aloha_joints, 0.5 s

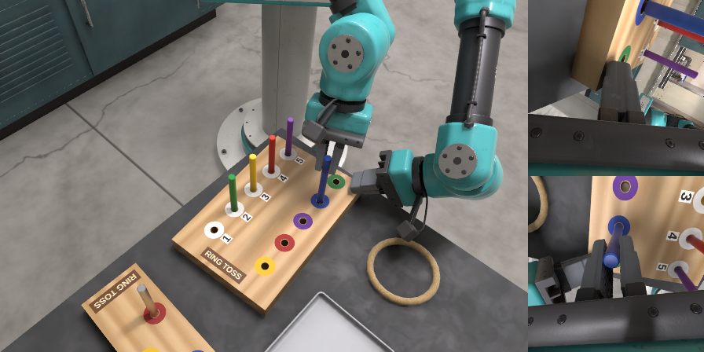R joints -27 66 78 -52 41 -99, 762 79 129, 34 -9 -94, -27 -96 -1, 11. L joints 6 73 50 37 79 -33, 737 146 44, -21 -84 -50, -12 -48 87, 0. Camera 1226 4 691, -60 -4 -80, -7 100 0
[0.111, 1.276, 0.880, 0.648, 1.378, -0.571, 0.00, -0.466, 1.147, 1.369, -0.908, 0.708, -1.734, 0.12]

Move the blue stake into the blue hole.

[0.111, 1.283, 0.881, 0.640, 1.363, -0.574, 0.00, -0.453, 1.176, 1.375, -0.946, 0.682, -1.697, 0.00]
